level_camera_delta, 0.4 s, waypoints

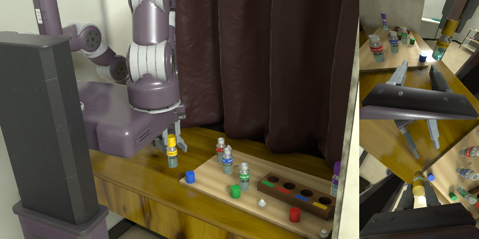R -66 602 1151, -1 100 0, 95 1 30, 29. L -56 697 1244, 51 26 -82, -85 0 -53, 57. Base. Camera 770, -3 42 91, 100 6 0

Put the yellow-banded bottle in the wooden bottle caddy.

R622500417499513500494 L594492539499445500500 B500500500
